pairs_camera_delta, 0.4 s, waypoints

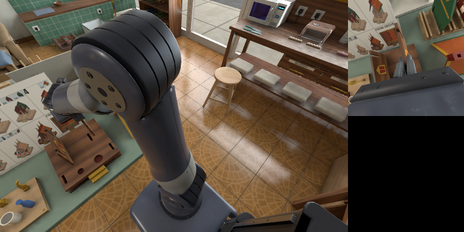R -386 -8 611, -39 17 91, 73 -55 41, 8. Base. Camera 684, 0 -61 -79

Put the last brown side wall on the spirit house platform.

position x=-6 y=+45 z=+16 rotation rx=-0.3 ry=-0.7 rz=-0.1 grip=-8 | base forward=+0 left=+0 turn_left=+0.0
